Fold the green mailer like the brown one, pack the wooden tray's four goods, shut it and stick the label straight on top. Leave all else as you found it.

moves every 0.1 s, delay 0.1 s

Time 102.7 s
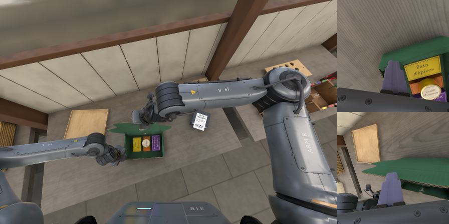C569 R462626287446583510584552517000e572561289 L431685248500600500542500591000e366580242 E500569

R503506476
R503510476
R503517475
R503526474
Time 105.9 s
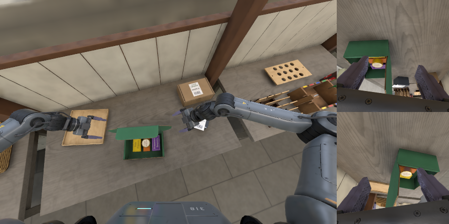C569 R513660295442581497534520408093e618580266 L404662287557582505510487599093e355566216 E500569

R483504517494507500500 L513499518
R495501506
R500500500500501500500
hold
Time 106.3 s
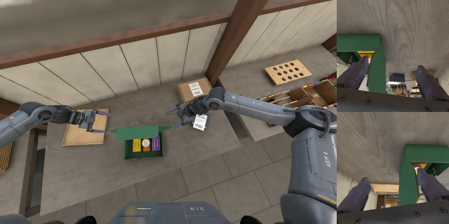C569 R508661301442581495525512404093e611581272 L408661293559581504509488599093e357568224 E500569

hold
hold
hold
R497501501501500500500 L506499503501500500500
R493501502 L512499505502500500500
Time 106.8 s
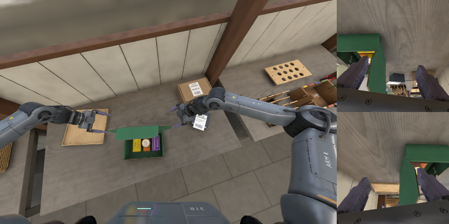C569 R507661301441581495525512404093e611581272 L408661293559581505509488599093e357568224 E500569

R492500501501500500500 L511500503e501497503
R494500497 L506500498500499500500
R498502491498502500500 L504501492498497500500
R500503486496506500500 L503502486496495499500
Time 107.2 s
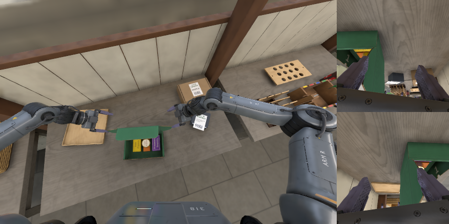C569 R505662301442581496524513404093e609582273 L412662294558581506508487599093e357567225 E500569

R499504481494509500500 L504503482494491499500
R498505478492512500500 L506504479492488498500
R495505477490514500500 L510505478490486498500
R491505476490514500500 L513505479489485498500
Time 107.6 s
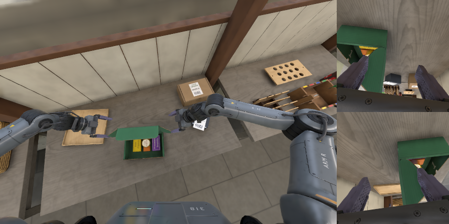C569 R505663293442581496510503401093e612584270 L413663285558581506494497600093e356567219 E500569

R487505479492512500500 L516504482492488499500
R483503482495508500500 L520503485495492499500
R476500488502498500500e484505510 L526499492502502500500
R471496494510486501500e478499516 L529496499510514501500
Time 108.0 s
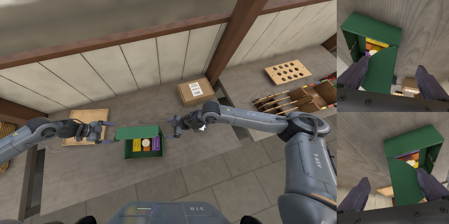C569 R499664284441581496497493400092e611589269 L420664278558581506481507598093e355567215 E500569

R472492498519475501500e477492518 L528492502519525501500
R475490498524468502500 L526490502524533502500
R478489497525466502500 L522489501525535502500
R482490497525467501500 L519490500524533502500
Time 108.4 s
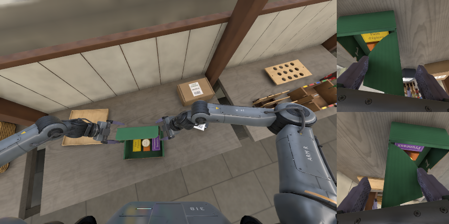C569 R487661283441581496537523410093e601586277 L432661279558581506522477595093e356568219 E500569

R484492498522470501500 L516491500522530502500
R487493500519474502500 L513493501519526502500
R493496501511485501500 L507496502511515501500
hold
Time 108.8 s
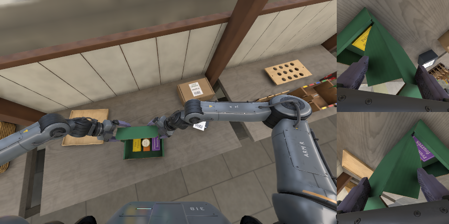C569 R481657283442581496568547444093e594582281 L439657279558581506559453566093e356568221 E500569

hold
R499500499500500501500 L500500500
hold
hold
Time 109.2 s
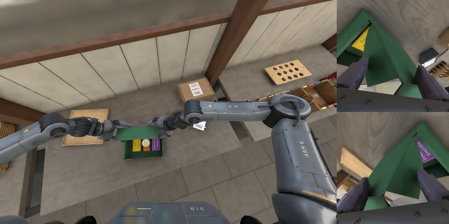C569 R481657283442581496569547445093e593581281 L439657279558581506559453565093e356568222 E500569

R500503487511501501500e504502498 L501504488511500500500
R500508474521501502500 L502508476522501501500
R501514467523501503500 L502514468524501501500
R501516473523501503500 L502517475522502502500
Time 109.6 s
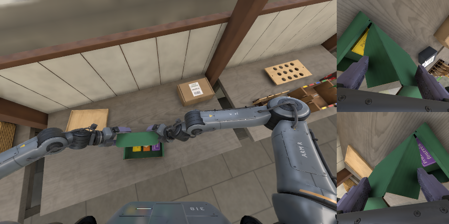C569 R481659277440580509568556453093e595583280 L439659274558580518560444556093e355567212 E500569

R502517477520500502500 L504527491512514509500
R502517482518500501500 L505537507502528517500e507517558
R502515489515501501500e503533481 L505536515498526515500
R502514491511501501500e501529482 L501530507498513508500
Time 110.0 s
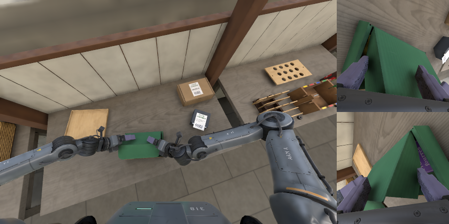C569 R481666267438570535566571475093e597597273 L441672270551584519580445525094e355570216 E500569

R512509494504502501500 L502523500
R527496498495503501500 L501512500
R529484496487506502500
R517476488481510503500e519478501
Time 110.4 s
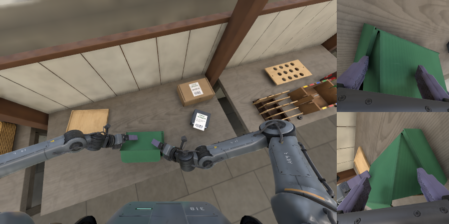C569 R489668264439570537565571473093e603603267 L441679271549586514584449521093e358573226 E500569

R505471483479512504500e503479511
R502469483478512504500e494477516
R496473483481511504500e482480520
R484479485487510503500e464488526
